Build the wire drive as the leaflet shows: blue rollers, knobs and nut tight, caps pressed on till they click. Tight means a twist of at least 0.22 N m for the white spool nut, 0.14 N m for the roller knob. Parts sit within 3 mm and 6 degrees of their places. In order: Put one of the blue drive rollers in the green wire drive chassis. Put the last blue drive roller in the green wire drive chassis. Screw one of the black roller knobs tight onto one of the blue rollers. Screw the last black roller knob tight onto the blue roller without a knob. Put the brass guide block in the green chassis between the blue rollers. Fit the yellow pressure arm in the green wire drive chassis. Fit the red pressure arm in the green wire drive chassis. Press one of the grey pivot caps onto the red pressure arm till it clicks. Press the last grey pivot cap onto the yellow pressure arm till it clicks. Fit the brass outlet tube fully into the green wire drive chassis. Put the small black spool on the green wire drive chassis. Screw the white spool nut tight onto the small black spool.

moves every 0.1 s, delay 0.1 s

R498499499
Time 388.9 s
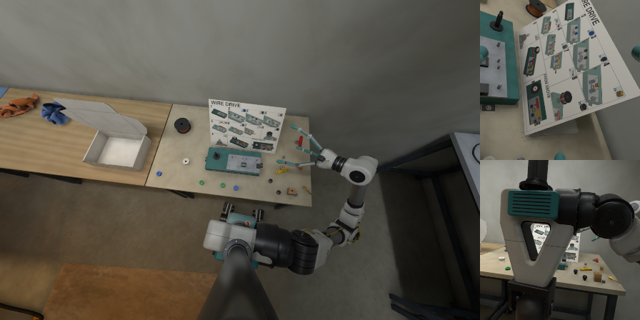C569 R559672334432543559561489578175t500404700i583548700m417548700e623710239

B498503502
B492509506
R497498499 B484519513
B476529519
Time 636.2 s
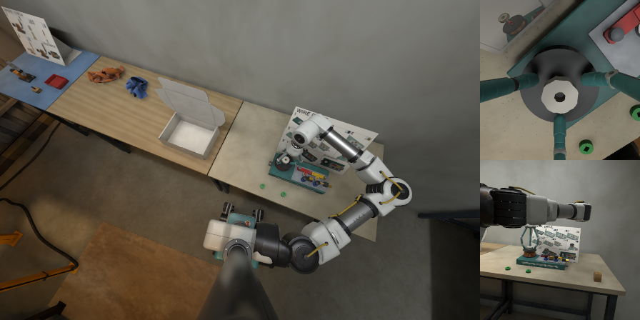C569 R564712331500600499506499400056t500465700i530517699m470517699e630645273

R499499499500418500500
R498498499500418500500
R498499499500418500500
R498499499500418500500e501504499
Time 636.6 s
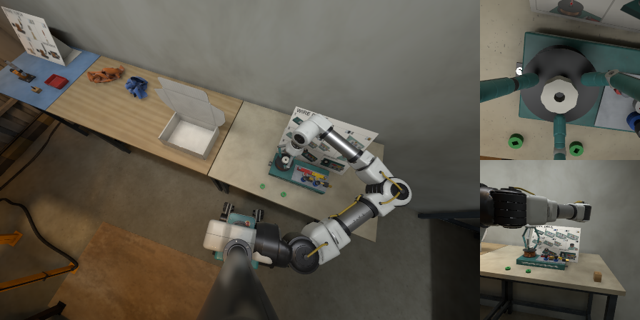C569 R564712330500600499580500440056t500465700i530517699m470517699e630646273

R499499499500417500500
R499499499500417500500
R499499499500418500500e502502497
R499499499500418500500
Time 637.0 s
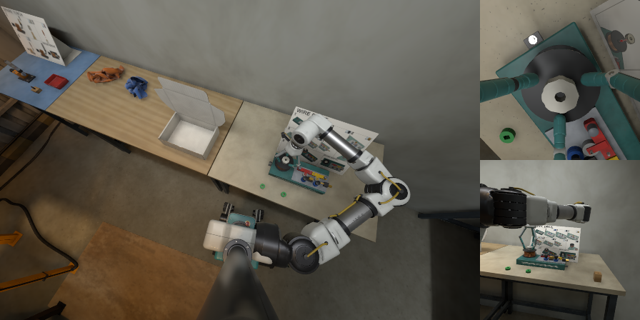C569 R564712330500600500598500522056t500465700i530517699m470517699e630647273

R499498499501418500500
R498499499501418500500
R499499499500418500500e502503497
R499499499500418500500
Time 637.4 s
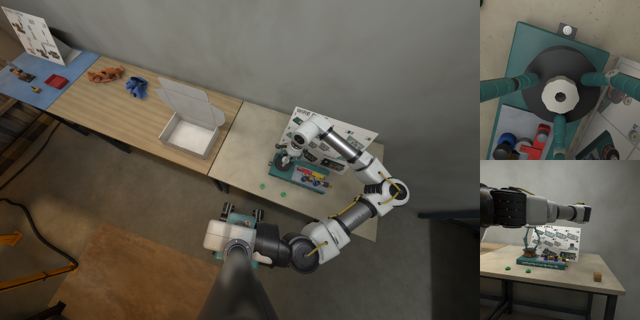C569 R564712330500600500546500589056t500465700i530517699m470517699e630648273

R499498500500422500500
R499498500500442500500
R499499500500465500500
hold
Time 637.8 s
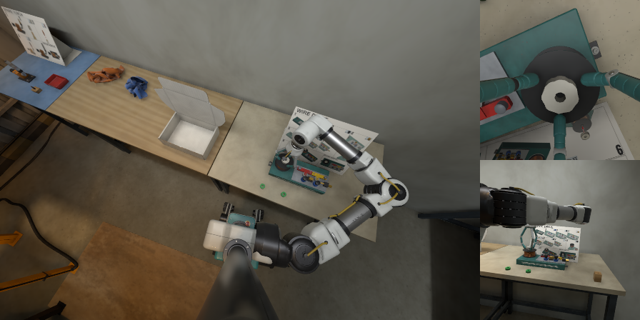C569 R564712331500600500467500595056t500465700i530517699m470517699e630648273

R498499499
hold
hold
Rt500503500i498499500m502499500
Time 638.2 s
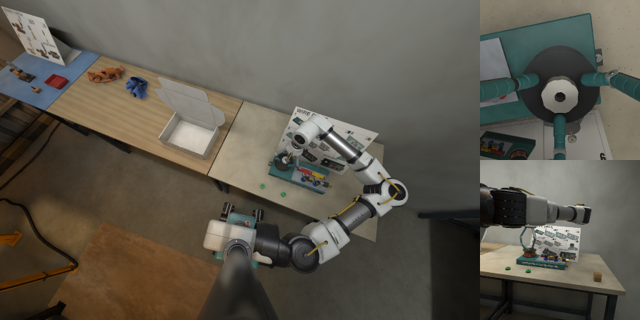C569 R564712331500600500455500589056t500465700i530517699m470517699e630649273

R499499499500501499500t500505500i496498500m504498500
Rt500505500i496498500m504498500
Rt500505500i496498500m504498500
R498499499500501500500t500505500i496498500m504498500
R498499499500505500500t500505500i496498500m504498500
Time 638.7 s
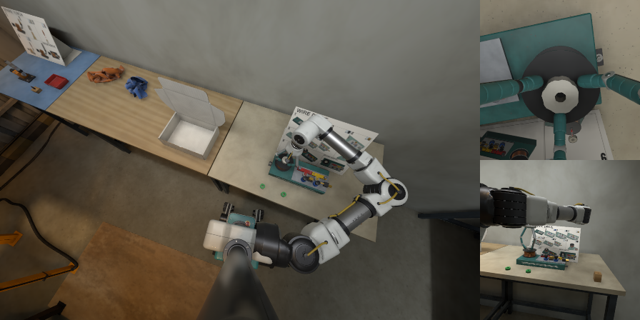C569 R564712330500600500455500590045t500472700i525515699m475514699e630649273

R498499499500524500500t500505500i496497500m504498500e502499497
R499499500500547500500t500500499i500499500m499500500
R499499500501566500500t500507498i491496498m508495498
R499499500501576500500t500514496i483491495m516489495e501496497
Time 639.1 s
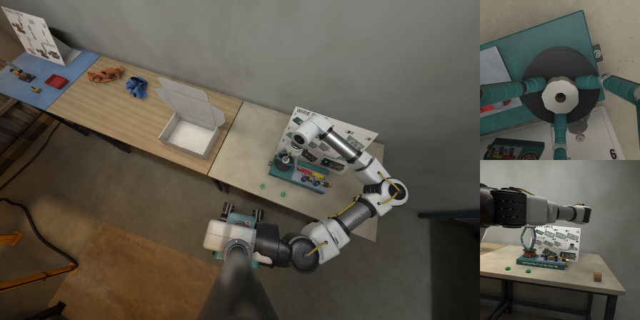C569 R564712330500600500473500596040t500475700i523513700m477514700e630648273

R499499499500580500500t500517495i480491493m519488493
R499499499500581500500t500513497i484493495m514490495
R499499499500582500500t500514496i483493494m515489494
R499498500500582500500t500512497i484493495m514489495e501498498
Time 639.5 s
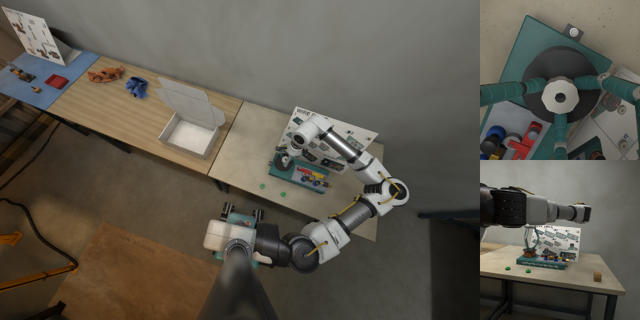C569 R564713331500600500551500586036t500476699i522512699m479513699e630648273

R499498499500583500500
R499498499500583500500
R499499499500583500500t500514497i483493495m515488495
R499499499500582500500e501496497
